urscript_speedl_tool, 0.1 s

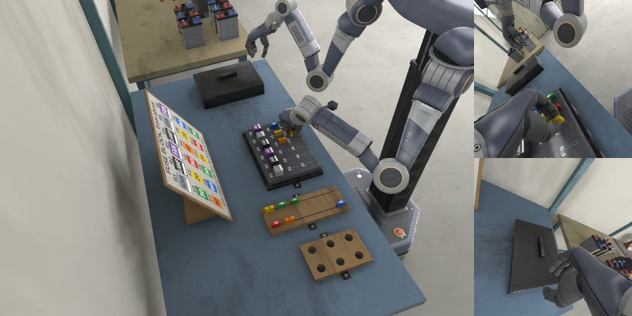R 20 826 1308, 0 100 -1, -96 0 30, 30, tips 15 25 124, 21 69 125, 4 69 125, -12 70 122, -28 72 109. L 135 915 923, -1 100 2, 27 2 -96, 4, tips 15 -38 124, 24 -57 125, 7 -56 125, -10 -42 56, -22 -42 51. Base. Camera 993, -6 75 66, 100 8 0

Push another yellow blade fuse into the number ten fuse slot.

speedl(in_tool([0.000, 0.000, 0.000, 0.00, 0.00, 0.00]), a=5) # right
rq_move(174) # right
set_thumb([0.000, 0.000, 0.000]) # right
set_index([0.000, 0.000, 0.000]) # right
set_middle([0.000, 0.000, 0.000]) # right
set_ring([0.000, 0.000, 0.000]) # right
set_little([0.000, 0.000, 0.000]) # right
speedl(in_tool([0.000, -0.001, 0.012, 0.00, 0.00, 0.00]), a=5) # left
rq_move(255) # left
set_thumb([0.000, 0.000, 0.000]) # left
set_index([0.000, 0.000, 0.000]) # left
set_middle([0.000, 0.000, 0.000]) # left
set_ring([0.000, 0.000, 0.000]) # left
set_little([0.000, 0.000, 0.000]) # left
set_base([0.000, 0.000, 0.00])
